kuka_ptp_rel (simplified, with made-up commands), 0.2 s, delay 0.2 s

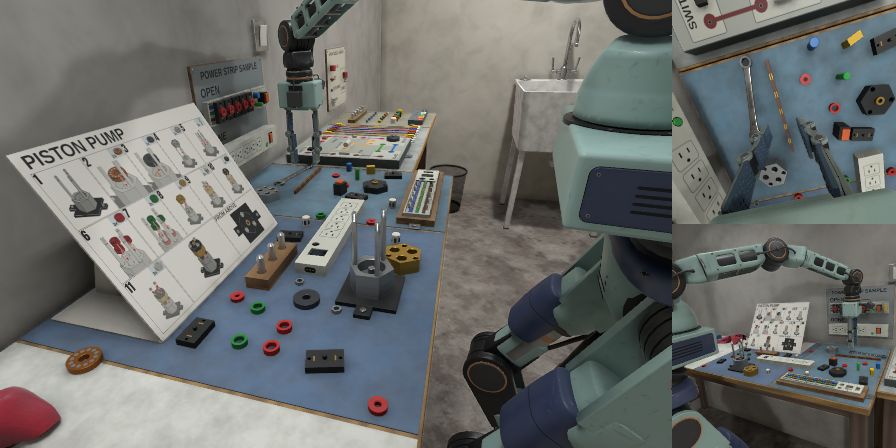R joints 20 75 -18 39 19 68 50, 648 -303 77, -1 1 -100, -99 -12 1, 46. Torso joints 362. Base. Camera 158 589 368, 37 -82 -44, -92 -40 -3

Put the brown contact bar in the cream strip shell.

PTP_REL {A1 0.00, A2 0.03, A3 0.00, A4 -0.05, A5 0.00, A6 0.02, A7 0.02}
